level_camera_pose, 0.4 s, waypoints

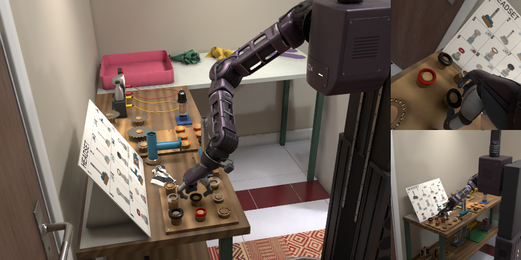R -27 723 947, 1 100 -3, -99 0 -17, 30, tips 12 10 91, 13 68 92, 6 37 55, -8 36 49, -18 34 45. Base. Camera 1557, -2 46 89, 100 4 0
R493681487501600497401500483030t500500500i500500500m500500500r500500500l500500500 B500500500

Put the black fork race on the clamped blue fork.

R493679487501600493401500484031t501500500i500501499m500499507r500499505l501498503
